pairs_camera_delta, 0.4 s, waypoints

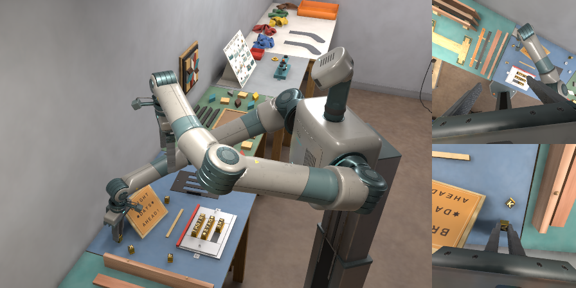R -400 374 1715, -14 79 60, -36 52 -77, 19. L -156 39 1362, -3 82 57, -26 -56 79, 128. Base. Camera 1359, 3 -82 -57

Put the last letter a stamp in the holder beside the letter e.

R: position x=+113 y=-19 z=-15 rotation rx=+0.8 ry=-20.6 rz=-14.6 grip=-19 | L: position x=+0 y=+0 z=+0 rotation rx=+0.0 ry=+0.0 rz=+0.1 | base forward=+0 left=+0 turn_left=+0.0
